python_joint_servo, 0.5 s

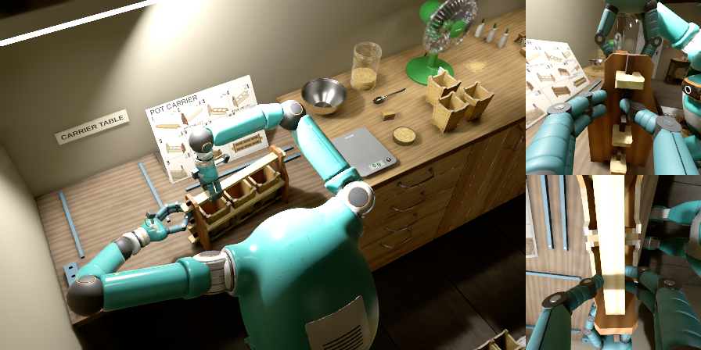R joints 139 26 -73 89 114 -94 -95, 374 117 217, 0 0 -100, -98 -17 0, 23, tips 0 -20 144, 12 20 146, -12 20 146. L joints 75 117 -80 129 -153 -51 -44, 374 208 173, 23 -97 -8, -97 -23 0, 18, tips 0 18 145, 12 -17 146, -12 -17 147. Torso joints 390. Base. Camera -603 417 1443, 59 -30 -75, -47 -88 -2
right.servo_j([2.434, 0.461, -1.269, 1.552, 1.991, -1.645, -1.655])
right.gripper.move(0.023)
right.move_thumb(0.000, -0.020, 0.144)
right.move_index(0.012, 0.020, 0.146)
right.move_middle(-0.012, 0.020, 0.146)
left.servo_j([1.306, 2.044, -1.397, 2.259, -2.662, -0.886, -0.772])
left.gripper.move(0.018)
left.move_thumb(0.000, 0.018, 0.145)
left.move_index(0.012, -0.017, 0.146)
left.move_middle(-0.012, -0.017, 0.147)
torso.move(0.390)
base.move(0.000, 0.000, 0.000)

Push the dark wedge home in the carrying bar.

right.servo_j([2.428, 0.459, -1.276, 1.561, 1.984, -1.637, -1.651])
right.gripper.move(0.009)
right.move_thumb(0.000, 0.008, 0.130)
right.move_index(0.012, -0.004, 0.136)
right.move_middle(-0.012, -0.003, 0.136)
left.servo_j([1.311, 2.054, -1.385, 2.265, -2.660, -0.884, -0.757])
left.gripper.move(0.020)
left.move_thumb(0.000, 0.019, 0.146)
left.move_index(0.012, -0.018, 0.146)
